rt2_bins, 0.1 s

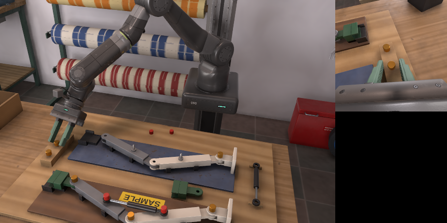R 653 -486 57, 72 -18 -67, -25 -97 0, 36. Base. Camera 1377 16 717, -82 -14 -55, -19 98 3

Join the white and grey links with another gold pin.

0 128 128 128 128 128 128 255 128 128 128
